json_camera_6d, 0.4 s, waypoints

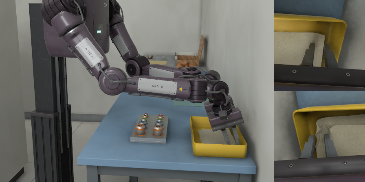R 346 189 1207, 34 92 18, -94 31 18, 20. L 365 148 1382, 34 92 19, 94 -31 -17, 20. Base. Camera 493, 0 -97 -23
{"right": {"position": [0.346, 0.189, 1.207], "rotation": [-0.106, 0.232, -0.967, -0.935, 0.307, 0.177], "gripper": 0.020}, "left": {"position": [0.365, 0.148, 1.382], "rotation": [0.103, -0.235, 0.967, 0.936, -0.306, -0.174], "gripper": 0.020}, "base": [0.000, 0.000, 0.000]}

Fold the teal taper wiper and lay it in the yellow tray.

{"right": {"position": [0.326, 0.137, 1.200], "rotation": [-0.106, 0.232, -0.967, -0.935, 0.308, 0.177], "gripper": 0.050}, "left": {"position": [0.350, 0.098, 1.374], "rotation": [0.103, -0.235, 0.966, 0.936, -0.306, -0.174], "gripper": 0.050}, "base": [0.000, 0.000, 0.000]}
